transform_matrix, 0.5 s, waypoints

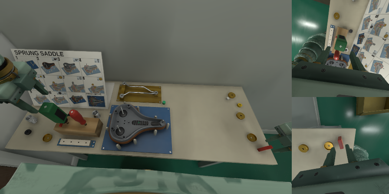R 281 -516 67, 0 0 -100, -97 -23 0, 32. L 323 374 260, 1 -1 -100, 100 3 1, 62. Base. Camera 122 5 616, 56 4 -83, 6 -100 0
right matrix: 0.235 -0.972 0.004 0.281 -0.972 -0.235 0.004 -0.516 -0.003 -0.004 -1.000 0.067; gripper: 0.032
left matrix: -0.028 1.000 0.006 0.323 1.000 0.028 -0.011 0.374 -0.011 0.005 -1.000 0.260; gripper: 0.062
base: 0.000 0.000 0.000

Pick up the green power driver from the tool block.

right matrix: 0.235 -0.972 0.003 0.282 -0.972 -0.235 0.004 -0.516 -0.003 -0.004 -1.000 0.067
left matrix: 0.017 1.000 -0.002 0.323 1.000 -0.017 -0.006 0.380 -0.006 -0.002 -1.000 0.198
